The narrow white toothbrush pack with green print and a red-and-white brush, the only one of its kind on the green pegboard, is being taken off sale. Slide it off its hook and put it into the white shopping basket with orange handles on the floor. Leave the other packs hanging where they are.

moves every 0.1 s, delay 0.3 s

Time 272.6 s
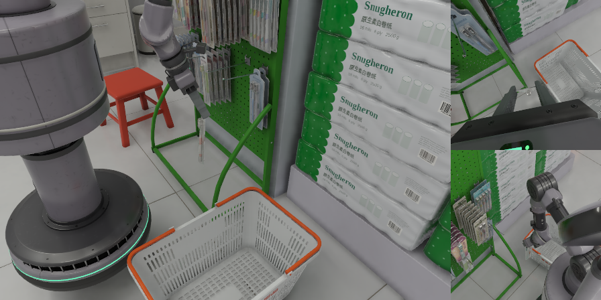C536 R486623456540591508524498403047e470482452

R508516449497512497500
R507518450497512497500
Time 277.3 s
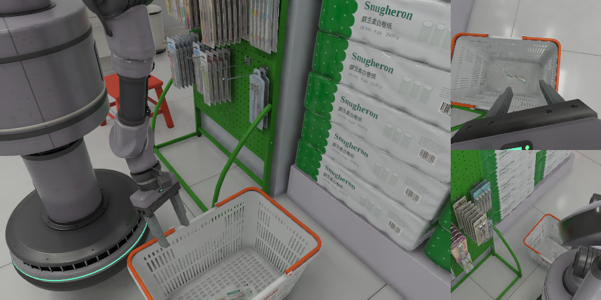C536 R469664382528594481445500416068e458521389

hold
hold
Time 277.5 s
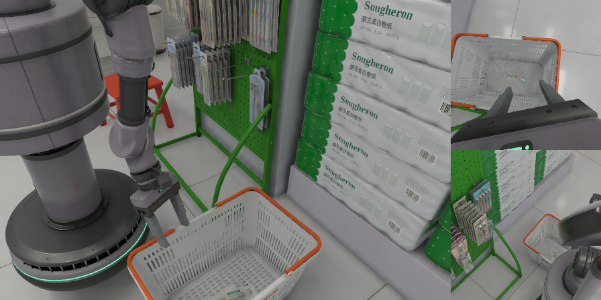C536 R469664382528594481445500416068e458521389

done
